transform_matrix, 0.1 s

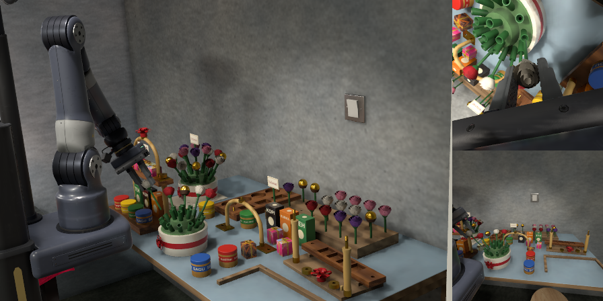R 286 33 1014, 31 -39 -87, -56 66 -50, 27. Base. Camera -514 -1550 1557, 56 79 -25, 81 -59 -7
matrix: -0.771 -0.557 0.309 0.286 -0.636 0.663 -0.395 0.033 0.015 -0.501 -0.865 1.014; gripper: 0.027
base: 0.000 0.000 0.000

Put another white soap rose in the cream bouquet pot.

matrix: -0.772 -0.558 0.305 0.285 -0.635 0.663 -0.397 0.033 0.020 -0.500 -0.866 1.006; gripper: 0.022
